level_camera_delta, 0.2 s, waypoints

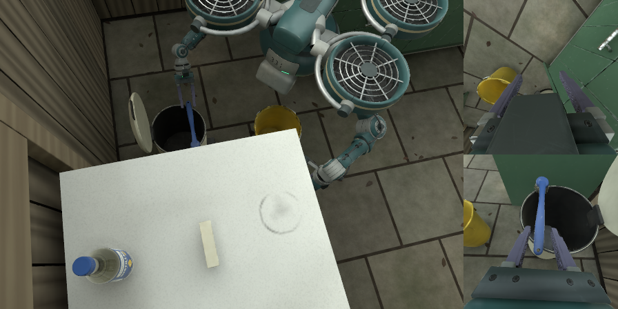R -120 1330 667, 13 67 -73, -98 0 -18, 43. L 355 1242 283, -15 99 -2, -59 -11 -80, 80. Camera 1726, 5 95 31, 100 -6 0

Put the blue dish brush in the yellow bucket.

R504515485500499500500 L500501500
